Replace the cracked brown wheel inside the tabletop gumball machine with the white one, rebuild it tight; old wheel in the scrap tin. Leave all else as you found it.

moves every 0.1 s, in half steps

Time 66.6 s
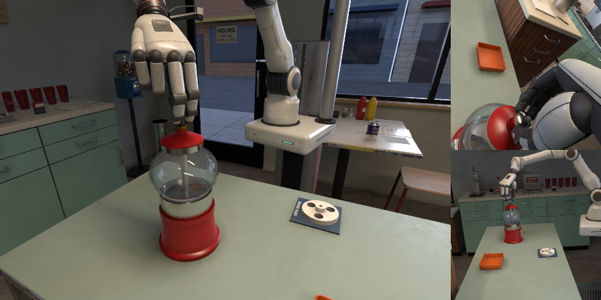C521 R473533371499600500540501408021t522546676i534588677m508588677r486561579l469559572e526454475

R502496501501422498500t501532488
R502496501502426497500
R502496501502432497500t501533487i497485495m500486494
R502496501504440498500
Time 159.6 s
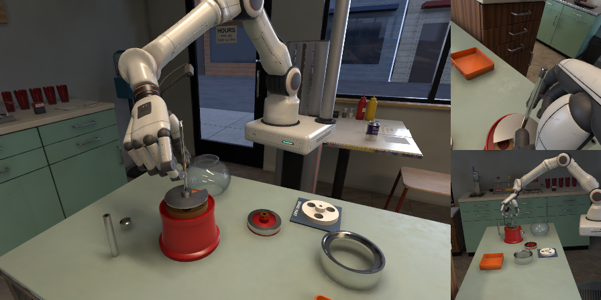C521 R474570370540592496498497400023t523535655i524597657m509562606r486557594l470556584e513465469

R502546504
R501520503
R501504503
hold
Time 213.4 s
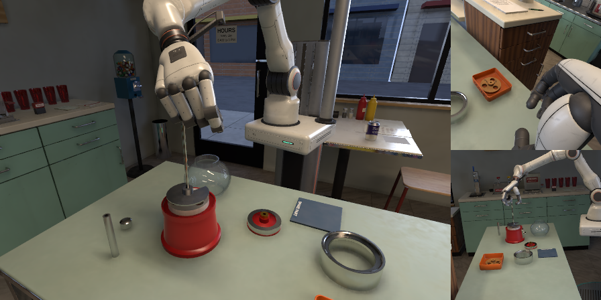C521 R495540367538593500505498400023t524536654i524597657m509562605r486557594l470555585e529453475

R590558474499480502500
R590556474499482502500
R590556474500482500500
R587556475500482500500
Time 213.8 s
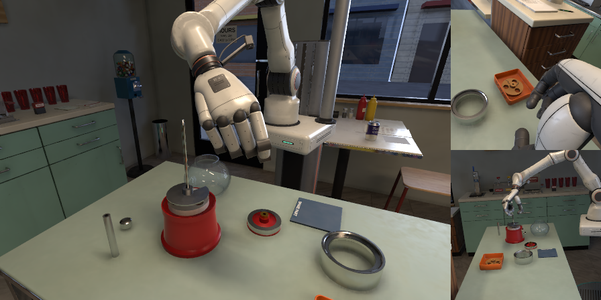C521 R517554361536593507522499402023t524536654i524597657m509562605r486557594l470555585e532455469

R586558476497484501500
R589556476497484501500
R587556475499482502500
R587556475499482502500
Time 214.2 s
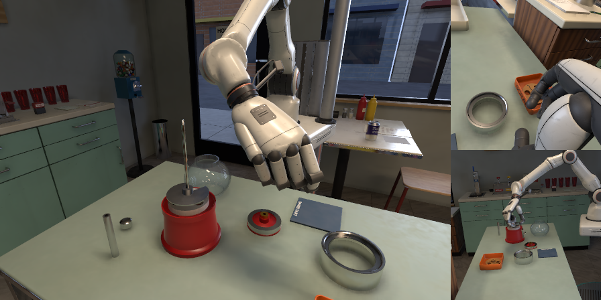C521 R534566356534593511533499406023t524536654i524597657m509562605r486557594l470555585e536459460

R587556475497484501500
R589556476498482499500
R586556476498482499500
R576558477497486501500
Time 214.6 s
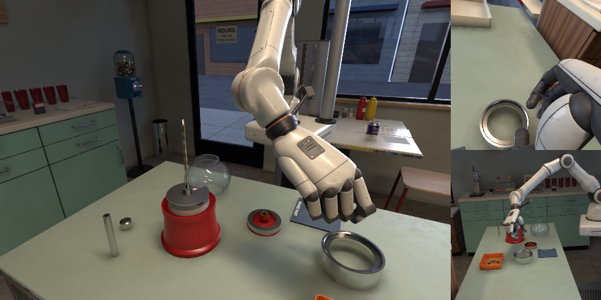C521 R555581350531594517548500412023t524536654i524597657m509562605r486557594l470555585e540466450

R564558482497488501500
R541550489497492501500
R515540497
R502520501
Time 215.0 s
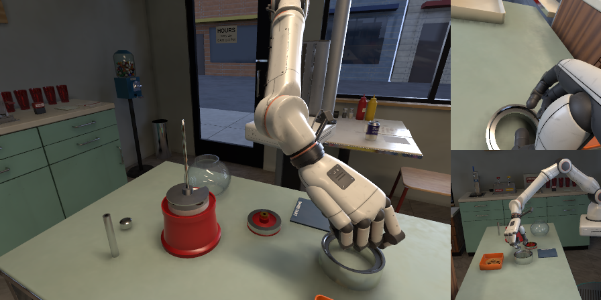C521 R565592348529594519554500416023t524536654i524597657m509562605r486557594l470555585e543472443

hold
hold
R498498503500500500500
hold
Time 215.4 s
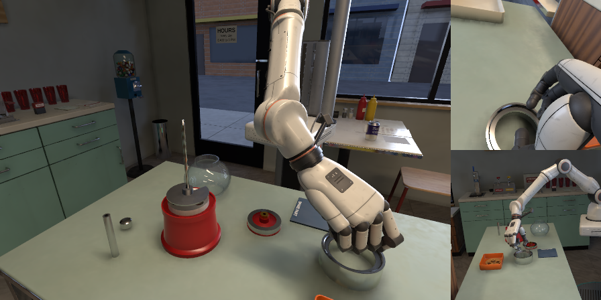C521 R565593348529594518554500416023t524536654i524597657m509562605r486557594l470555585e543473443

R499498502
hold
Rt500497505i499506507m500500506
Rt500485517i501522519m499503528
Rt501470522i504538520m498533559
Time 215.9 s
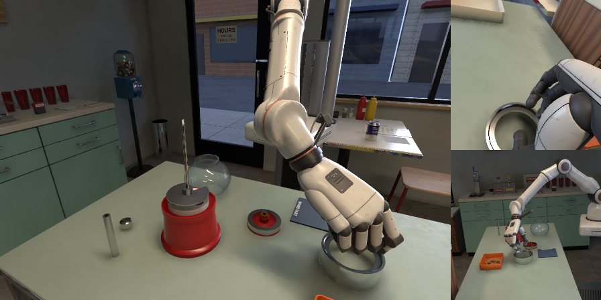C521 R565593347529594518554500416033t524530662i523607667m509561616r486557594l470555585e543473443

Rt500462515i506540510m499576562
Rt499466504i507521502m501572538
Rt497481499i506506500m502545510
Ri504504499m502521500
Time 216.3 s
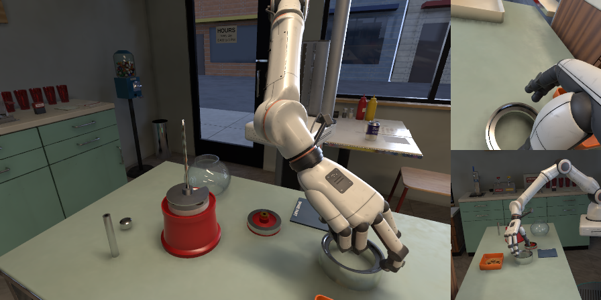C521 R565593347529594518554500416133t523487676i531645678m508638678r486557594l470555585e543473443

Rt499497499i502504499
hold
hold
R499512502t500504501i500498501m500499500
